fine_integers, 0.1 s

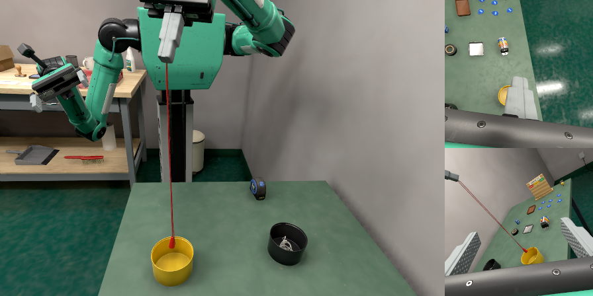R 485 -374 1191, 97 24 -7, 18 -88 -44, 110. L 758 -153 1334, 52 -30 -80, -49 -87 0, 0. Camera 1178 -208 1396, -82 31 -47, 32 94 7
48460,-37385,119134,-19995,2178,-17607,11000,75791,-15279,133373,27374,-7226,9138,0

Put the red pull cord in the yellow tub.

48496,-37365,119128,-19996,2167,-17620,11000,75953,-15314,130153,27374,-7215,9139,0
